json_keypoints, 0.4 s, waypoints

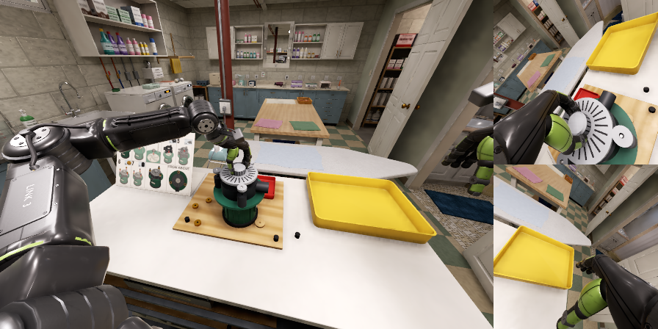R 578 -238 1209, -1 0 -100, 100 -4 -1, 96, tips 15 -12 123, 21 106 124, 4 106 125, -13 107 122, -28 104 102. L 502 284 1106, 0 1 -100, -97 24 0, 40, tips 15 -19 124, 24 -74 125, 6 -74 125, -10 -42 56, -22 -42 51. Base. Camera 103 42 1424, 74 39 -55, 47 -88 0
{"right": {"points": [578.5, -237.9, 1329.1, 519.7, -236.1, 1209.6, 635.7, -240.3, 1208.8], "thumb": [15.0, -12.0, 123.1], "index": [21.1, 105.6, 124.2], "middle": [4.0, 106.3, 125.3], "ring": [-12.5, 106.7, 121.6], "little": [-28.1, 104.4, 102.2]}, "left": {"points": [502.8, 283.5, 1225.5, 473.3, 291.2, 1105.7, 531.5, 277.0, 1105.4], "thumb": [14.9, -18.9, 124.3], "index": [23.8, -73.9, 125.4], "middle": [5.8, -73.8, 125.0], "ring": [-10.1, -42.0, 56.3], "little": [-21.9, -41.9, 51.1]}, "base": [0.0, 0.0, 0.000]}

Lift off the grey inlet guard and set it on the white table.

{"right": {"points": [578.6, -238.5, 1328.7, 519.8, -236.6, 1209.0, 635.8, -240.9, 1208.3]}, "left": {"points": [503.4, 283.9, 1253.5, 480.5, 289.5, 1133.7, 524.4, 278.8, 1133.4], "thumb": [17.6, -47.9, 116.2], "index": [21.8, -59.1, 122.2], "middle": [5.8, -59.1, 120.6], "ring": [-9.5, -41.0, 56.9], "little": [-21.5, -41.8, 51.1]}, "base": [-0.1, -0.2, 0.000]}
